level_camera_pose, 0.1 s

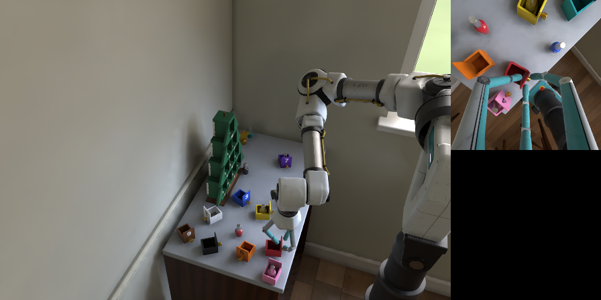R 174 1079 815, 2 98 17, 99 0 -12, 21, tips 0 -17 199, 15 8 199, -14 8 200. Base. Camera 1912, -1 64 77, 100 1 0
R543770454502598517599500488021t500500500i500500500m500500500 B500500500

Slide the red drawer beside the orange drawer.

R543770454502599517599501488021
